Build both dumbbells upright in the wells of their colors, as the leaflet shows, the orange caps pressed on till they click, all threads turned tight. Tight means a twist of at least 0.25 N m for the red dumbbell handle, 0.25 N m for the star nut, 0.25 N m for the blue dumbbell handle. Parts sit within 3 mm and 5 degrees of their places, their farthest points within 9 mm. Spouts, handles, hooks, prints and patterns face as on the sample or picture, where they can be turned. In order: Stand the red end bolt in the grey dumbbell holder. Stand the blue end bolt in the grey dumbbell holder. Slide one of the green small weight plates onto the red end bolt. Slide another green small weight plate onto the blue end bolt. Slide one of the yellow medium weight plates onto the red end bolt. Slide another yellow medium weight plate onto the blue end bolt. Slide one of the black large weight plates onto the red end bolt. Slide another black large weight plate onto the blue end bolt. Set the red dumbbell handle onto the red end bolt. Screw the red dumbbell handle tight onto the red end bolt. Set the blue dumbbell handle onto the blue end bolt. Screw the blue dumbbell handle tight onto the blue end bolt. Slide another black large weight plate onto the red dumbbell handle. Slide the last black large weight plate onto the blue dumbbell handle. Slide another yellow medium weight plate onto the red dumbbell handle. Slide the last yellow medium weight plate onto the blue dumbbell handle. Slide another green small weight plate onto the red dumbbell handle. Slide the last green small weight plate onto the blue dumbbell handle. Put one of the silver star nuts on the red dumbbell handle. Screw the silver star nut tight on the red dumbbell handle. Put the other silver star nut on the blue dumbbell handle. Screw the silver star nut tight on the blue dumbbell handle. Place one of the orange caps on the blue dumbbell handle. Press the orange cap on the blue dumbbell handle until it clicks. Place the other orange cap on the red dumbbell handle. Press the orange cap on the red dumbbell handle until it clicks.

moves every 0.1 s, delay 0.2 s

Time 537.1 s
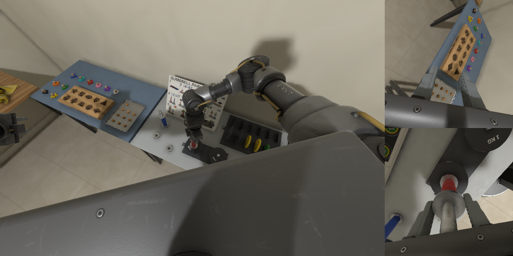C561 R501671325500600500521500402051e553577345 L321619317457571556505440580040e341552218 E486562

R501500500500558500500e498499500
R501500500500545500500
R501500500500524500500
hold
hold
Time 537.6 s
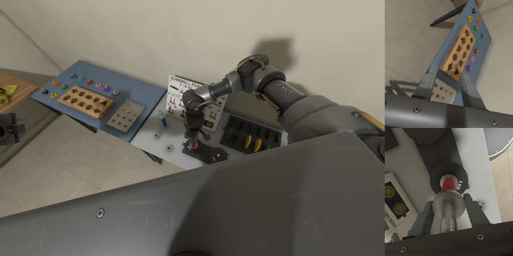C561 R501671325500600500443500418051e553577345 L321619317457571556505440580040e341552218 E486562

R501500500500500500500
R501500500500500500513
hold
hold
hold
R499500500500496500500
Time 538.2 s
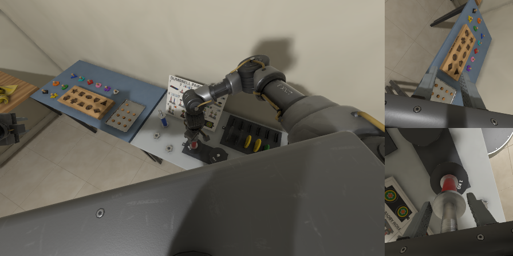C561 R501671325500600500442500418064e553577345 L321619317457571556505440580040e340552218 E486562

R499500500500478500500
R500500500500457500500e494491502
R500500499500445500500
R500500500500442500500
R501500500500442500500e492485503
